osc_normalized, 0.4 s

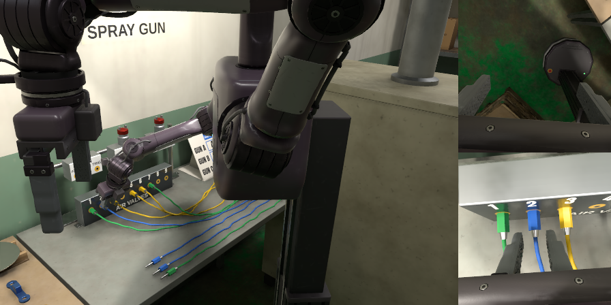R 515 -450 92, 36 -35 -87, -70 -72 0, 28. L 332 390 604, 0 0 -100, 0 -100 0, 110. Base. Camera 170 815 846, -8 -91 -40, -100 7 3

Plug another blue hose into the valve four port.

[-0.256, 0.243, 0.102, 0.000, -0.003, 0.339, 0.48, -0.004, 0.001, 0.001, 0.000, 0.000, 0.000, -1.00, 0.000, 0.000, 0.000]
